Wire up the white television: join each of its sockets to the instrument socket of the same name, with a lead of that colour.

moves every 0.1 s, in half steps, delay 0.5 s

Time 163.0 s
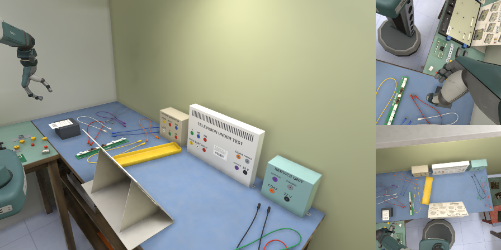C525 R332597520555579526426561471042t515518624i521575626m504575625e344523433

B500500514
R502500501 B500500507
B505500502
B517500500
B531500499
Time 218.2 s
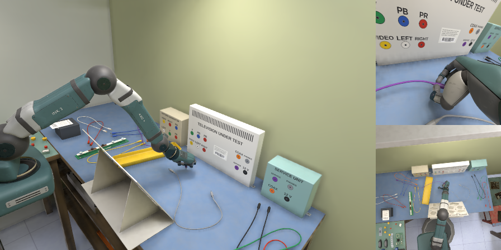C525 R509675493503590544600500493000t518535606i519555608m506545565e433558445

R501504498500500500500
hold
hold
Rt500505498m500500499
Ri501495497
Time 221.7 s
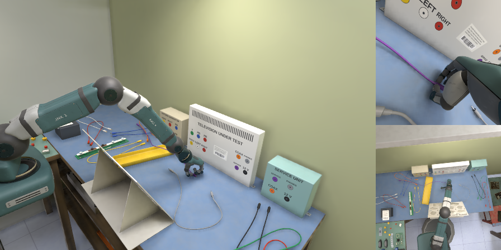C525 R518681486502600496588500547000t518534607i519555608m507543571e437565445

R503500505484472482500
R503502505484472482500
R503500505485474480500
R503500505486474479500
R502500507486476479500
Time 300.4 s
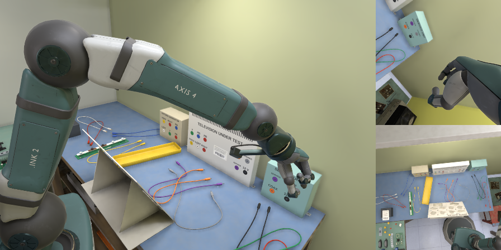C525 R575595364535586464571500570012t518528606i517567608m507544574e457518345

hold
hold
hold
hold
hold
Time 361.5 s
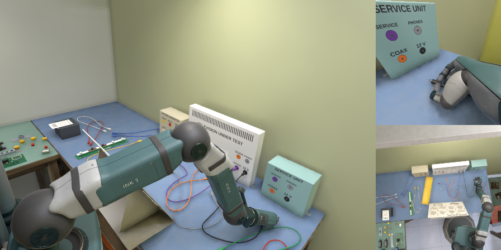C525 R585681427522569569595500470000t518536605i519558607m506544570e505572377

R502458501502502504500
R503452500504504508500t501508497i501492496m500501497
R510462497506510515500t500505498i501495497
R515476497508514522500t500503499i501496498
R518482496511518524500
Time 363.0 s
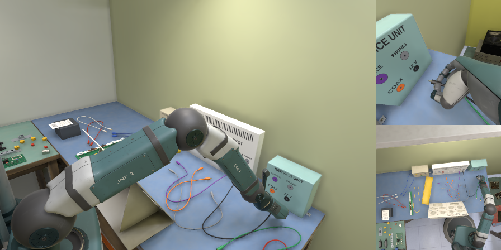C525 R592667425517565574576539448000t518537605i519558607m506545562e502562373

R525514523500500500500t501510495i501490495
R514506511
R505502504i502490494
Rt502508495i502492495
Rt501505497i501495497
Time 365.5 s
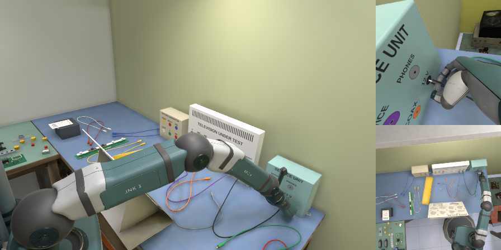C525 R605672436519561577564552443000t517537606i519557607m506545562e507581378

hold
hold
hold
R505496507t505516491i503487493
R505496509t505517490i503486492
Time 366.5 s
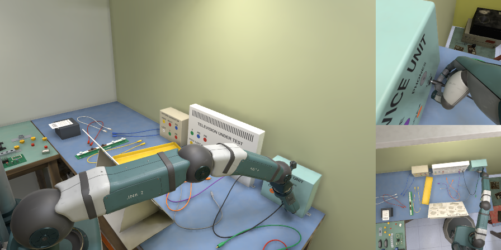C525 R605670436506571570555557438000t517538605i518557607m506545562e508589379

hold
hold
hold
R503500505t503508496i501491495
R502502501t501500500i500499500
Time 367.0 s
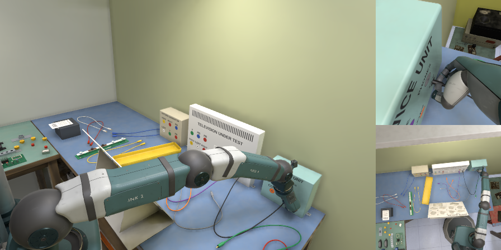C525 R606670437506571570554557438000t515538605i519558608m506545562e509593379

R500502500t500498500i500502500
R498500499500500500500t500496501i500504500
R495498491t500493502i499508500m500499503
R488492480500502500500t502491503i499508500m500499506
R484484472t503494502i499505500
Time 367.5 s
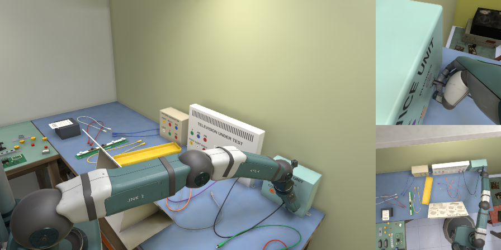C525 R607670437506571570555556438000t514538604i518558607m506545562e509592379

R484482469500502500500t503497500i500501500m500500506
R485486473500502500500m500500506
R487488477500502500500m500499505
R494492485
hold
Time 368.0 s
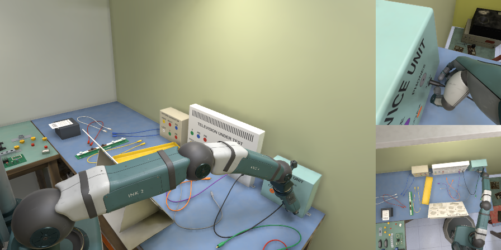C525 R604668434507571570554556438012t516529607i517567608m506544567e508583378

Rm500500501
hold
R497498498
R490482487499502502500
R483462476
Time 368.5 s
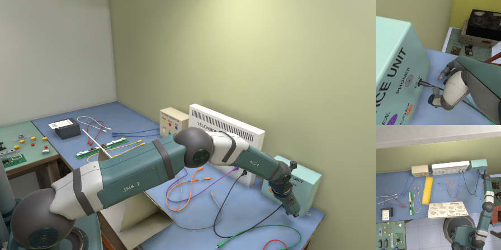C525 R602665429509571570554556437012t517528606i518566608m506543574e507575375

R469452478500498497500
R454452487501492493500
R436464503499484489500
R426478516498476483500
R422486525496470479500
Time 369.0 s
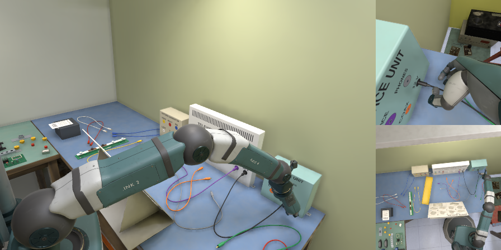C525 R600661426509571570553556436012t517528606i518566608m506543574e505569374

R419488528496470479500
R419488528496470479500
R421488529496470479500
R421488529497472478500
R420488531497472478500
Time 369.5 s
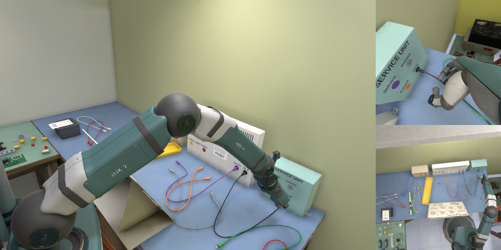C525 R583653427506571570570547446012t517528606i518566608m506543574e495550372

R421488529497472478500
R421488529497472478500
R422490530497472478500
R426498529496474479500
R439524523498478483500
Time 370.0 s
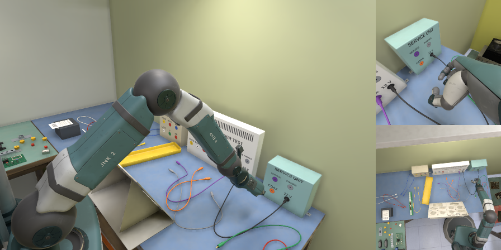C525 R561650434502572569590529468012t517528606i518566608m506543574e484539374

R452556518500484487500
R464584517500488490500
R472596513499490492500
R477594510499492494500
R482578506499494494500
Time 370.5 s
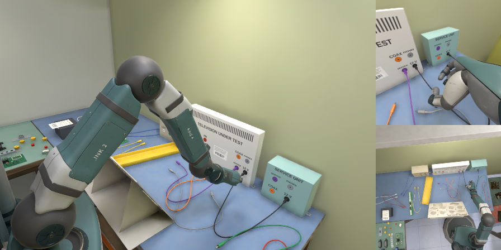C525 R542650440500574567599508491012t517528606i518566608m506543574e477535376

R489546501
hold
hold
hold
R501502511493494499500
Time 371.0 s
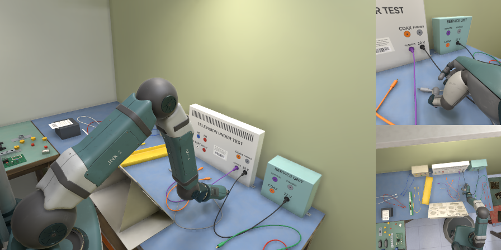C525 R534673443500575567600501500012t517528606i518566608m506543574e486552388

R504504521484486498500
R506504528477482497500
R508504529475480496500
R506504528477480497500
R505506527478482498500
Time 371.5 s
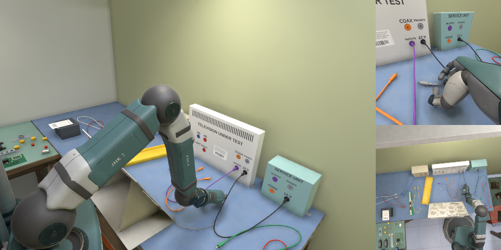C525 R534675444499576565600500502012t517528606i518566608m506543574e486553389

R504512521484486498500
R503518512491492498500
R502518504496496499500
R500516500
hold
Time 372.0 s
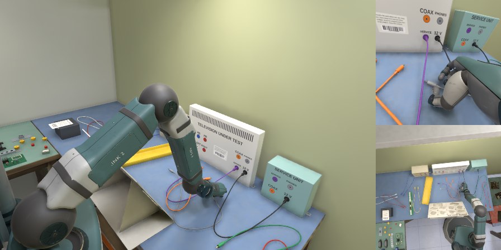C525 R535677451491588547598500520012t517528606i518566608m506543574e485553391

R500502500
hold
hold
R498500499t500505500i500495500
R497500500
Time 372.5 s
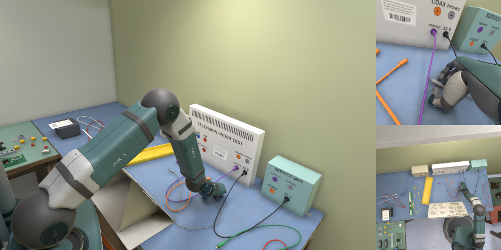C525 R535681452489590542597500524012t517528606i518566608m506543574e486557393

R497500500i500495500
R496500499500500500500i500495500
R496500499i500495500
R496500499t500501500i500495500
Rt500502500i500495500
Rt500503500i500495500
R500500500509508502500t500500499i500499499m500500499
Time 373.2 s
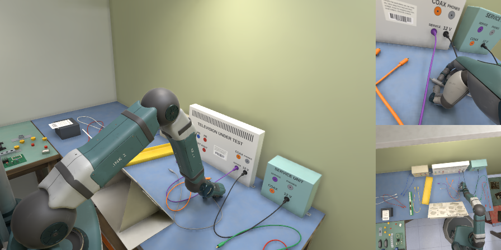C525 R535681452489590543597500524004t517533606i518561608m506543574e485556393

R503502500518516504500m500500498
R504502501523520503500m500500497
R504500501528520504500t501502500i501498499
R503502500526518503500m500500498
R503502500523514503500i500498499
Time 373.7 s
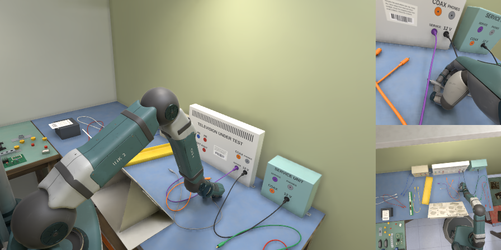C525 R534681452490589545597500522001t517534607i518556609m506543574e485556393

R503504500514508501500
R501506498
Ri500499500
hold
R500504500
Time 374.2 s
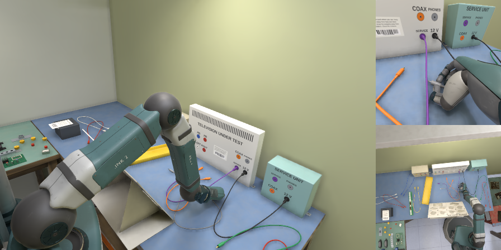C525 R535681453496576565600500506001t518534606i519556608m506543571e487560394

hold
Rt499502499i500498500
Rt500506497i501495498m500500499
Rt500510495i502491495m500500497
Rt501512494i502490494
Ri502489494m500500497
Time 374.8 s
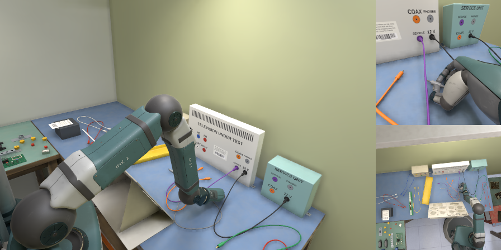C525 R536681453497574567600500504001t518534606i519556608m506543571e488561394

Rm500500497
R500502500m500500497
R500490500m500500497
R500472500
R501448498502502501500t501510496i502491495m500501498
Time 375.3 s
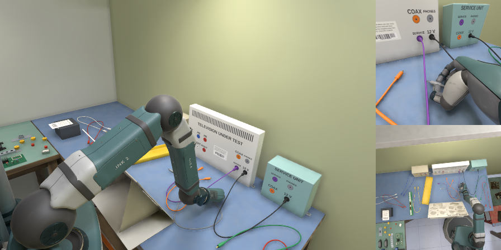C525 R536681453497574567600500504000t518535606i519555608m506543567e488561394

R507428495500504503500t500506497i501494497
R516412492501506506500t500505498i501495497m500501499
R524408489501508508500
R535418482503512510500
R544436476503518512500
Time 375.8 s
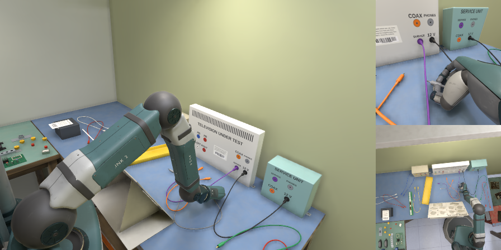C525 R536675453497574567600500504000t518535606i519555608m507544563e486556392

R556464471503522515500
R568486465504526518500
R574496464505528519500
R575498463507530521500
R575500460505530519500
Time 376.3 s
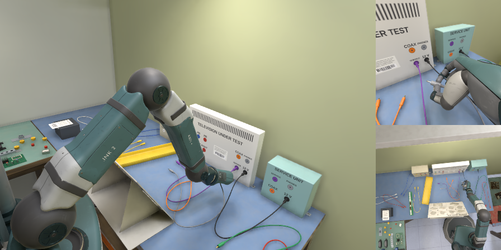C525 R544653449499573569599508493000t517535606i519555608m506545562e480541382

R576498458505528519500
R578498457505530519500
R578498457506530518500
R578498457506530518500t501507497i501493496
R576498458506530518500t501508496i501492495
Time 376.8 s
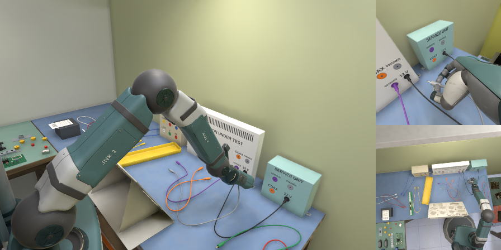C525 R563651440504569572591528469000t517535606i519555608m506545562e486542377

R576502465506526515500t501509496i501491495
R573506476504522514500t501510495i502490494
R563514494503516510500t501511494i502489493
R550522514502506504500
R538522523
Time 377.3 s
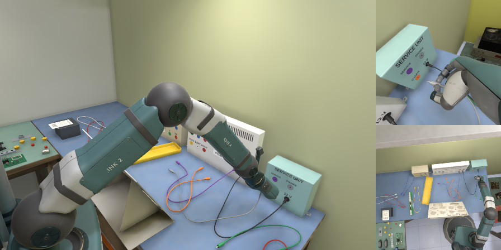C525 R584650429512566574572545448000t517535606i519555608m506545562e494549373

R528516522t502512494
R516506512
Rt503508496i496492495
Rt503505497i495495496
hold
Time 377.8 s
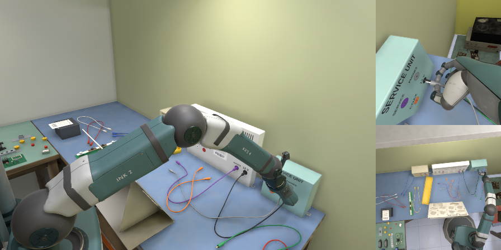C525 R600655430515565574562552441000t516535606i524555608m507545562e502562374

Ri500495497
hold
hold
R503498502502504501500t501506497
R506494505505506504500
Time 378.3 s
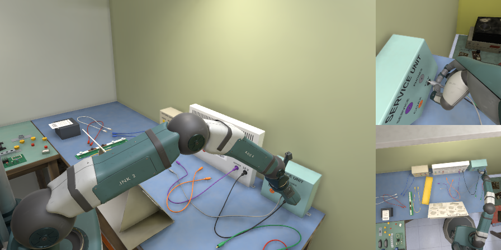C525 R602656432516565574562552441000t518535606i519555608m507545562e503565375

R508494506503508505500i501494497
R508494506503508505500t500507497
R506500505i501494496
R503504505
R502508504i501493496
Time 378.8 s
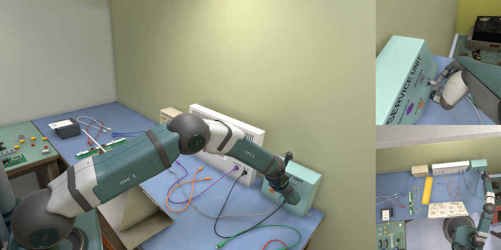C525 R602655432517564575560553441000t519535606i519555608m507545562e503566375

R503508502
R503508502
R503506502
R503506502
R503504502t501508497
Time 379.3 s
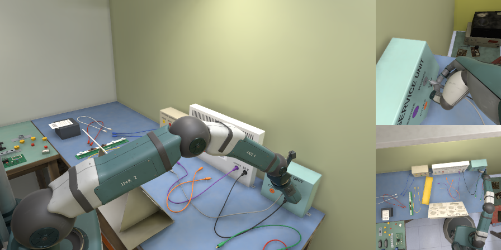C525 R604655434518563575557556440000t519535606i519555608m507545562e504568376

R505502504498500503500t502509496i502492495
R503496502495498509500t501510495i502491494
R503492502492498514500t502511495i502490494
R505488504491498518500
R505488504491498518500
